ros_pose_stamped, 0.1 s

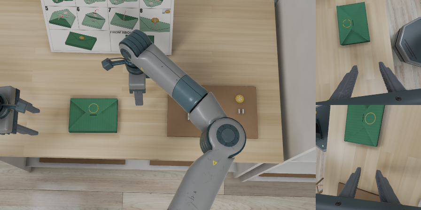R 609 -424 66, -22 8 -97, 92 -32 -23, 42. L 634 -85 90, -9 -25 -97, -94 34 0, 60. Base. Camera 219 -338 1335, 26 -10 -96, -35 -94 0
right_pose: {position: {x: 0.6092, y: -0.4238, z: 0.0664}, orientation: {x: -0.809, y: -0.576, z: 0.066, w: 0.095}}
right_gripper: {position: 0.0419}
left_pose: {position: {x: 0.6342, y: -0.0853, z: 0.0900}, orientation: {x: 0.570, y: -0.811, z: 0.077, w: 0.107}}
left_gripper: {position: 0.0599}
base: {forward: 0.0000, left: 0.0000, turn_left: 0.000}

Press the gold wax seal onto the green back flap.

right_pose: {position: {x: 0.5875, y: -0.4847, z: 0.0681}, orientation: {x: -0.811, y: -0.577, z: 0.054, w: 0.078}}
left_pose: {position: {x: 0.6344, y: -0.0855, z: 0.0895}, orientation: {x: 0.570, y: -0.811, z: 0.077, w: 0.106}}
base: {forward: 0.0000, left: -0.0001, turn_left: 0.000}
